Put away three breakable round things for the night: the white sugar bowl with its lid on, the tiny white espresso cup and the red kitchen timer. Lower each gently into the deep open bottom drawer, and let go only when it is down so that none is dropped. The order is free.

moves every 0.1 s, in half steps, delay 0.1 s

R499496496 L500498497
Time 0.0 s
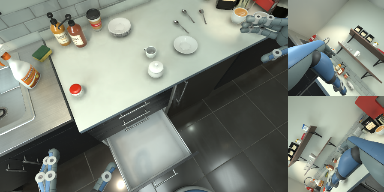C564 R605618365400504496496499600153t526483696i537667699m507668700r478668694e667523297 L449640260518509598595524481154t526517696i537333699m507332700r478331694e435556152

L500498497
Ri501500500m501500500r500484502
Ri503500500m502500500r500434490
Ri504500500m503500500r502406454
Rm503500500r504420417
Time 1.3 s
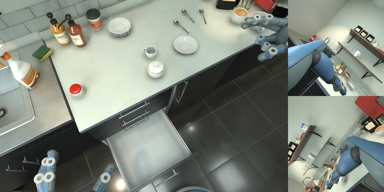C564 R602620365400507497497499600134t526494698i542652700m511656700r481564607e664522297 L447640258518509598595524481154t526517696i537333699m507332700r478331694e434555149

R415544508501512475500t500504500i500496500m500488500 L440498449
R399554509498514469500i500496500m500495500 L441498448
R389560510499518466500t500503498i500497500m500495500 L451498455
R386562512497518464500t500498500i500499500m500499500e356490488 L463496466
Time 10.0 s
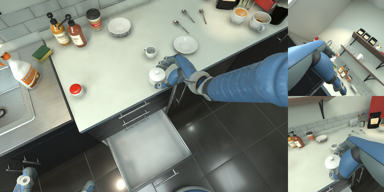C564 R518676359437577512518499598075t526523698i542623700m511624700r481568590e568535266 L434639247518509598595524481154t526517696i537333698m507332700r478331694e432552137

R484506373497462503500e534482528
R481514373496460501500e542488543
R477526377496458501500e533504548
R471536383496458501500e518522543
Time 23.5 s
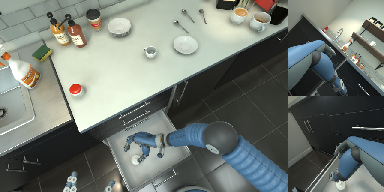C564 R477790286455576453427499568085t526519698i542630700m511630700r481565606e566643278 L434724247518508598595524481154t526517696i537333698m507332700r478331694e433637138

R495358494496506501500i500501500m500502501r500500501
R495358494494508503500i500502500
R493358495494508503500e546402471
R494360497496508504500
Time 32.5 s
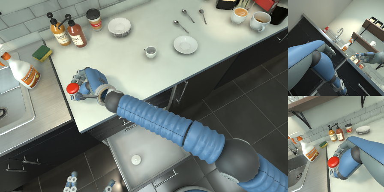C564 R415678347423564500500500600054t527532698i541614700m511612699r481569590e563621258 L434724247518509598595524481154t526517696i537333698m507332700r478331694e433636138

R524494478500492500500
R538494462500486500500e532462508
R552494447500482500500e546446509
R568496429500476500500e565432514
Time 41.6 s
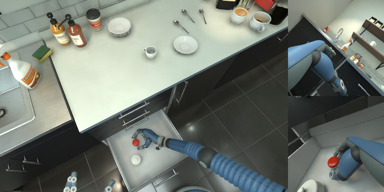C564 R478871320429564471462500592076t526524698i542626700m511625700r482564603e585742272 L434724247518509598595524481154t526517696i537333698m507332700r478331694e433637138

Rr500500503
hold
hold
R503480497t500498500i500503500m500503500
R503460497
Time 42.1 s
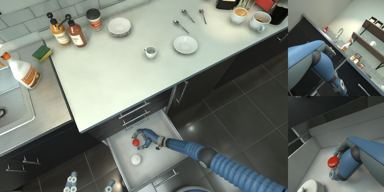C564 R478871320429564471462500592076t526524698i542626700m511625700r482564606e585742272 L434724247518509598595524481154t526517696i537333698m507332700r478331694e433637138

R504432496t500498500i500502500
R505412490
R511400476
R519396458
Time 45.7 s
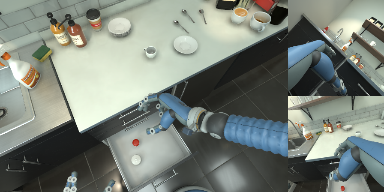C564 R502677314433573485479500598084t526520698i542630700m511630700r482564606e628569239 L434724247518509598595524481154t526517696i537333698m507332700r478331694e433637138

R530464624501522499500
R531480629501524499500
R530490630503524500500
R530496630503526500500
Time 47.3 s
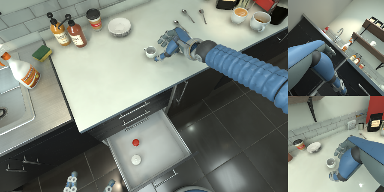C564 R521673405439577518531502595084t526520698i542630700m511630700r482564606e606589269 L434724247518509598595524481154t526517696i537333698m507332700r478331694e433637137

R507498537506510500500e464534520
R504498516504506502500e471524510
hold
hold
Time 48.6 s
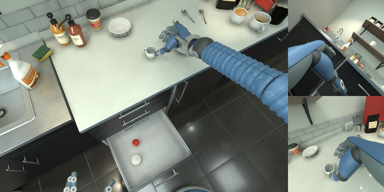C564 R522673410440577522535500594084t526520698i542630700m511630700r482564606e602592270 L434724247518509598595524481154t526517696i537333698m507332700r478331694e433637137

hold
R494506503t500501500
R487518507t500505500i500498500m500498500r500500499
R475536512t500502500r500500501
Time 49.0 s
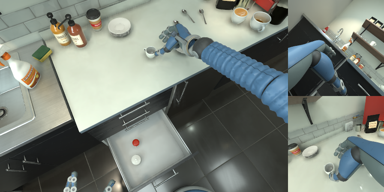C564 R521674410440577522535500594084t526520698i542630700m511630700r482564606e602592270 L434724247518509598595524481154t526517696i537333698m507332700r478331694e433637137

R470550514t500505500i500497500m500497500r500500499
R467556514t500499500i500499500m500499500r500500501
R470554511t500499500
R476546509
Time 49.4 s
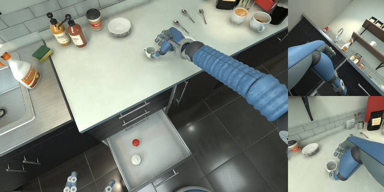C564 R515684413440577522535501594079t526523698i542627700m511628700r482564607e596600274 L434724247518509598595524481154t526517696i537333698m507332700r478331694e433637137

R481538506
R486530505
R490522504
hold
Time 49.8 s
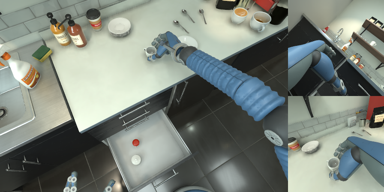C564 R512690414440577522535500594079t526522698i542627700m511628700r482564607e592604276 L434724247518509598595524481154t526517696i537333698m507332700r478331694e433637137

hold
hold
R503496497500498500500
hold
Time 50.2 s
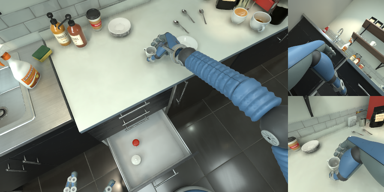C564 R511691415440577522535500594079t526522698i542627700m511628700r482564607e591605276 L434724247518509598595524481154t526517696i537333698m507332700r478331694e433637137

hold
Rt500504500i500496500m500496500
Rt500505500i500495500m500495500
Ri500495500m500495500
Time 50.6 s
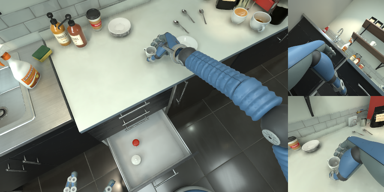C564 R511691414440577522534500594074t526525698i542624700m511625700r482564607e592605276 L434724247518509598595524481154t526517696i537333698m507332700r478331694e433637137

Rt500504500i500495500m500495500
Rt500504500i500495500m500495500
Rt500504500i500495500m500495500
Rt500504500i500494500m500495500
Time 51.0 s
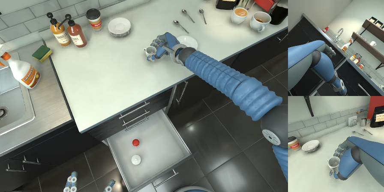C564 R511691414440577522534500594064t527529698i542619700m511619700r482564607e592605276 L434724247518509598595524481154t526517696i537333698m507332700r478331694e433637137

Rt500504500i500494500m500495500
Rt500504500i500494500m500495500
Rt500500499i500500499m500495500
Rm500495500
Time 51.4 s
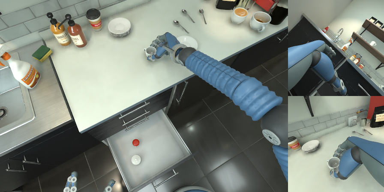C564 R511691414440577522534500594056t527531698i542614700m511613700r482564607e592605276 L434724247518509598595524481154t526517696i537333698m507332700r478331694e433637137

Ri500501500m500495500
Ri500501500m500495500
Rt500504500i500499500m500500499r500500499
Rt500508500i500498500m500499499r500501496
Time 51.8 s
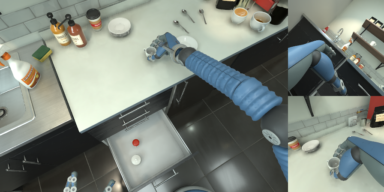C564 R511691414440577522534500594056t526530697i542616700m511608700r482564607e592605276 L434724247518509598595524481154t526517696i537333698m507332700r478331694e433637137

Rt501512499i500496499m500497498r500500495
R503496500r500500495
R504488499t500510498i499494499m500493498r500500495
R504476496t500510499r500500495
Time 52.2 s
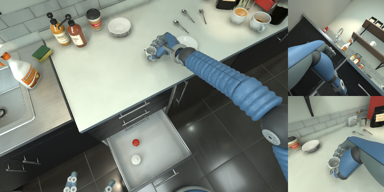C564 R511691415440577522534500594053t527533698i542615699m511610699r482565601e592605276 L434724247518509598595524481154t526517696i537333698m507332700r478331694e433637137

R507460490r500501495
R511450485r500501496
R514442477r500501496
R517438471t501511498m500495499r500501496
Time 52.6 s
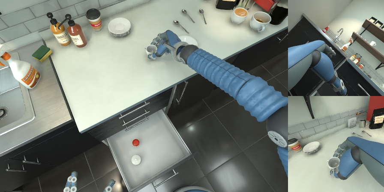C564 R512685413440577522534500594053t526532698i541614699m511609699r482566595e593602275 L434724247518509598595524481154t526517696i537333698m507332700r478331694e433637137

R517446471
R515460475r500502497
R511478485
hold
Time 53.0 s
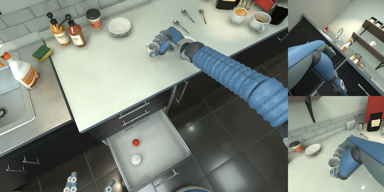C564 R514677408440577522534500594053t526533698i541614699m511609700r482568591e596595269 L434724247518509598595524481154t526517696i537333698m507332700r478331694e433637137

hold
hold
hold
hold
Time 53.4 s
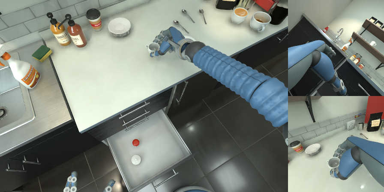C564 R514676408440577522534500594053t526533698i541614699m511609700r482568590e597595269 L434724247518509598595524481154t526517696i537333698m507332700r478331694e433637137

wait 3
R504494499
hold
hold
R503496486500498500500
R503498470500492500500
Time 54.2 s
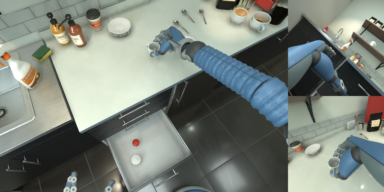C564 R515676408440577522534500594053t526533698i541614699m511609700r482568590e597594268 L434724247518509598595524481154t526517696i537333698m507332700r478331694e433637137

R504496448500486500500
R504498428500480500500
R505496405500474500500
R506498388499468501500
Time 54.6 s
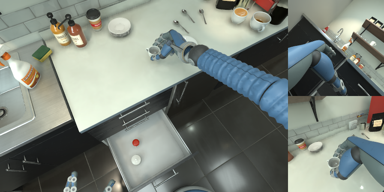C564 R515676400438577518527499596053t526533698i541614699m511609700r482568590e602590266 L434724247518509598595524481154t526517696i537333698m507332700r478331694e433637137

R505496376497464500500
R504496369497462500500
R501496366497460500500
R501498366496460501500
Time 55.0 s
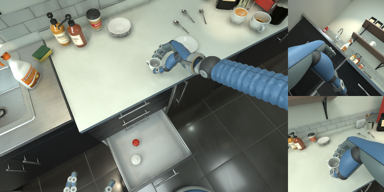C564 R515676379436577507509498600053t526533698i541614699m511609700r482568590e617580262 L434724247518508598595524481154t526517696i537333698m507332700r478331694e433637137

R501498366494460500500
R503498367494460500500
R501504366494460500500
R501514368496460501500
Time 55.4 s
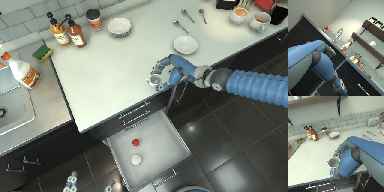C564 R515676355436577493486498599053t526533698i541614699m511609700r482568590e636576261 L434724247518508598595524481154t526517696i537333698m507332700r478331694e433637137

R501532371497464500500
R501550380497468500500
R499574392496476501500
R498596409494482500500
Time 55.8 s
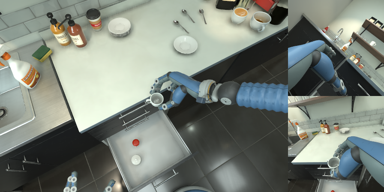C564 R515683329440577479464498593053t526533698i541614699m511609700r482568590e649577265 L434724247518509598595524481154t526517696i537333698m507332700r478331694e433637138

R500616432e445524537
R499628452497498500500e412524532
R500634470497504500500e390530531
R501636483497510500500e378540533
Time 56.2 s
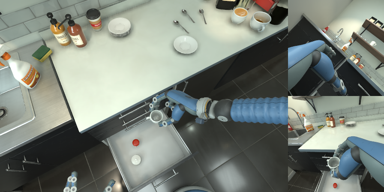C564 R514703317441577475460499592053t526533698i541614699m511609700r482568590e636580268 L434724247518509598595524481154t526517696i537333698m507332700r478331694e433637138

R502636493497512500500
R500636494499514499500
R502636496499514499500
R500634494499514499500
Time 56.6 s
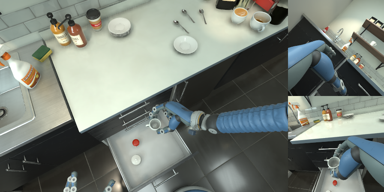C564 R514728316439576479467500594053t526533698i541614699m511609700r482568590e615589274 L434724247518509598595524481154t526517696i537333698m507332700r478331694e433637138

R500634494499514499500e375592533
R500634494501514499500e378602530
R500636494501514499500e386610529
R500636494501514499500e397618530
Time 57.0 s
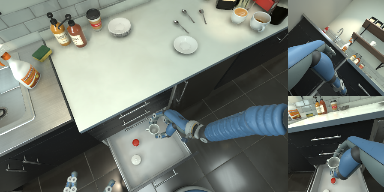C564 R513752315437576483474500597053t526533698i541614699m511609700r482568590e596606281 L434724247517509598595524481154t526517696i537333698m507332700r478331694e433637138

R499636496500514497500e407624529
R499634496500514497500e414630525
R499634496500514500500e421634521
R500634494500514500500e430638516
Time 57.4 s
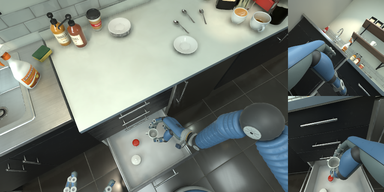C564 R513774315437576488481500598053t526533698i541614699m511609700r482568590e584622285 L434724247517509598595524481154t526517696i537333698m507332700r478331694e433636138

R500636494500514500500
R500634497501514499500
R497634500501514499500
R494632503501514499500
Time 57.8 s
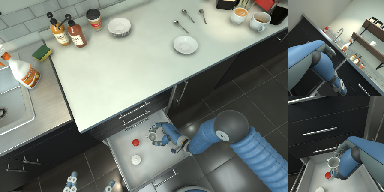C564 R512799314436576492489501599053t526533698i541614699m511609700r482568590e574646288 L434724247518509598595524481154t526517696i537333698m507332700r478331694e433637137

R490632509501514499500
R485630519501514499500e475638488 Le498506504
R479624536501514499500e481636485
R471616551500512500500
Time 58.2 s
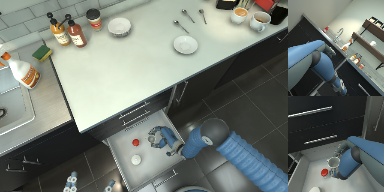C564 R510823316435576498496500600053t526533698i541614699m511609700r482568590e569670289 L434724247518509598595524481154t526517696i537333698m507332700r478331694e433636137

R460598572501510499500
R453582587
R451566594
R457560589501504499500
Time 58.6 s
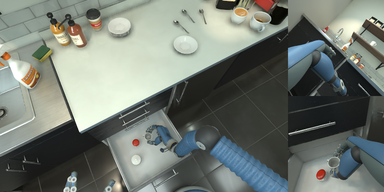C564 R504843327435576501502501600053t526533698i541614699m511609700r482568590e570691288 L434724247518509598595524481154t526517696i537333698m507332700r478331694e433637137

R469562569
R481566545
R491566522
R498556510
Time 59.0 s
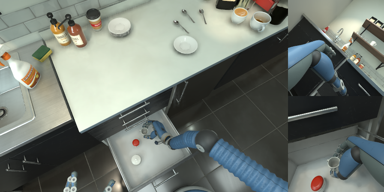C564 R497858340435576500502502600053t526533698i541614699m511609700r482568590e575711286 L434724247518509598595524481154t526517696i537333698m507332700r478331694e433637137

R498542504
R500528503
R500514503
hold
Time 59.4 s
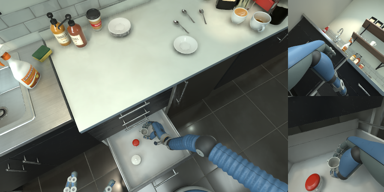C564 R497866341435576501503501600053t526533698i541614699m511609700r482568590e576720283 L434724247518509598595524481154t526517696i537333698m507332700r478331694e433637137

hold
R500494500
hold
hold
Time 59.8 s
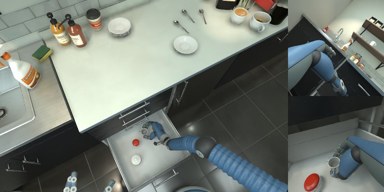C564 R497867341435576502503500600053t526533698i541614699m511609700r482568590e576720283 L434724247518509598595524481154t526517696i537333698m507332700r478331694e433637137

hold
hold
R499496501
hold
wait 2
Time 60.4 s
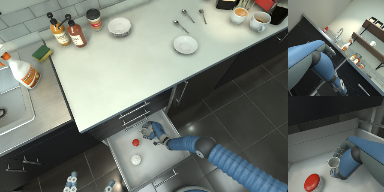C564 R496867341435576502503500600053t526533698i541614699m511609700r482568590e576720283 L434724247518509598595524481154t526517696i537333698m507332700r478331694e433637137

R503496500
R503500500
R503504500
R501508499
R501508499
R501508499
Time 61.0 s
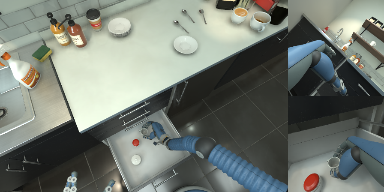C564 R496868341435576502503500600053t526533698i541614699m511609700r482568590e577722282 L434724247518509598595524481154t526517696i537333698m507332700r478331694e433637137

R501508501
R501508501
R503508500
R501496499
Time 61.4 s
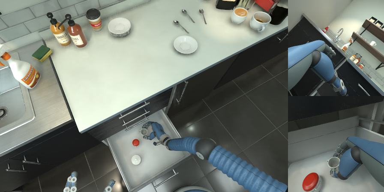C564 R496870342435576502503500600053t527533698i541614699m511609700r482568590e578725281 L434724247518509598595524481154t526517696i537333698m507332700r478331694e433637137

hold
hold
R501496499
hold
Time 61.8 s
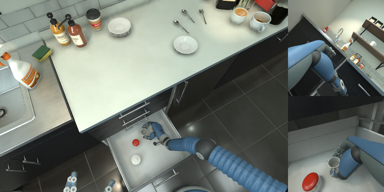C564 R496870341435576502503500600053t527533698i541614699m511609700r482568590e577724281 L434724247518509598595524481154t526517696i537333698m507332700r478331694e433637137

hold
Rt499510499i500496500r500501500
Rt500505500i500498500m500498500
Rt500499500i500500499m500501500r500499500
Rt501498500i500502500m500502500r500499500
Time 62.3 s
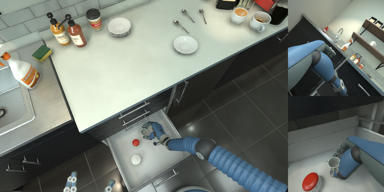C564 R496870341435576502503500600054t527532698i542615700m511609700r482569590e577724281 L434724247518509598595524481154t526517696i537333698m507332700r478331694e433637137

Rt500497500i500503500m500503500
Rt500497500i500504500m500504500
R501496499t500492500i500508500m500513500r500499505
Rt500495500m500513500r500498508
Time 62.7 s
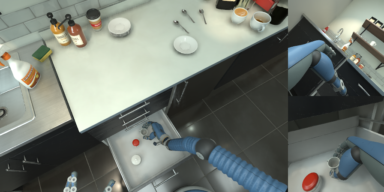C564 R496870341435576502503500600061t527529698i542618699m511613700r482568590e577724281 L434724247518509598595524481154t526517696i537333698m507332700r478331694e433637137

Rr500498508
Rr500499509
Ri500501500r500499508
Rr500499506
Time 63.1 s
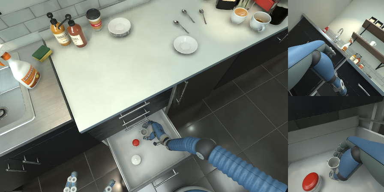C564 R496870341435576502503500600074t527524698i542624700m511625700r482565601e577724281 L434724247518509598595524481154t526517696i537333698m507332700r478331694e433637137

Rr500499503
R501488499t500497500i500503500m500503500
R501474499r500500501
R503448497
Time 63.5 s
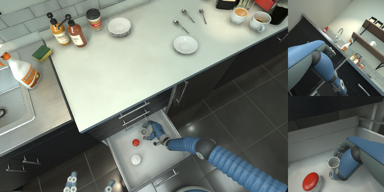C564 R496869341435576502504500600079t527522698i542627700m511627700r482564606e577723282 L434724247518509598595524481154t526517696i537333698m507332700r478331694e433637137

R505422493
R512402481
R518388464
R526386446
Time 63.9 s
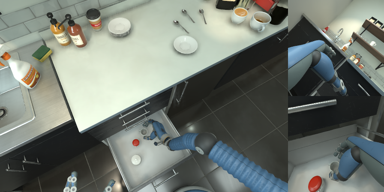C564 R498854338436576504505499600080t527522698i542627700m511628700r482565606e573704287 L434724247518508598595524481154t526517696i537333698m507332700r478331694e433637137

R533390432
R537396425e483388505
R540398422
R537394428
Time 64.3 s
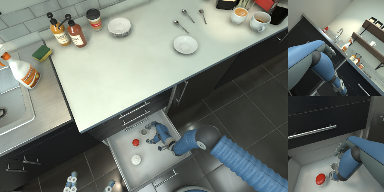C564 R505835326436577504505499600080t527522698i542627700m511628700r482565606e568683288 L434724247518508598595524481154t526517696i537333698m507332700r478331694e433637137

R534388433
R526380449
R518374464
R509370481e513376488
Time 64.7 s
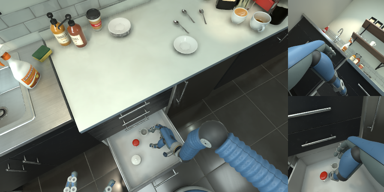C564 R510817317436577504505499600080t527522698i542627700m511628700r482565606e568668287 L434724247518508598595524481154t526517696i537333698m507332700r478331694e433637137

R503370492
R500382497
R500396500
R500418500
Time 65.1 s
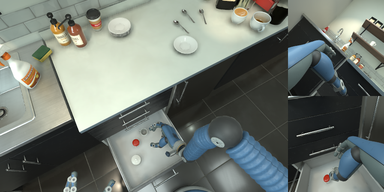C564 R511794315436577503504500600080t527522698i542627700m511628700r482565606e571641283 L434724247518508598595524481154t526517696i537333698m507332700r478331694e433637137

R500438500
R500462500
hold
hold
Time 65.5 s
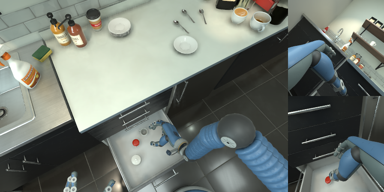C564 R511786315436577502504500600080t527522698i542627700m511628700r482565606e574634282 L434724247518508598595524481154t526517696i537333698m507332700r478331694e433637137

hold
hold
hold
hold
hold
